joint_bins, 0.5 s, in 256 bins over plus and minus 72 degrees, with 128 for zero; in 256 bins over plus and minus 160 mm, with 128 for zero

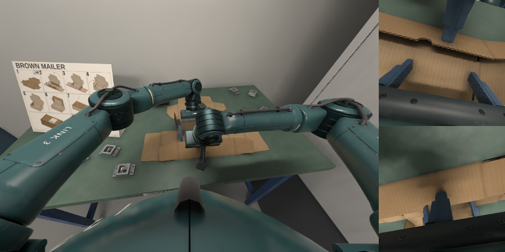R joints 80 26 -91 122 57 -90 91, 396 -37 44, 38 5 -92, -10 99 1, 0. L joints 83 -4 -101 41 120 -99 52, 459 -25 18, -54 -7 -84, -12 99 0, 110. Torso joints 336. Base. Head 0 46. Camera 107 0 446, 70 0 -71, 0 -100 0

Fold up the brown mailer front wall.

129 143 136 145 147 122 127 0 128 128 128 129 128 128 129 255 128 128 128 128 128 128
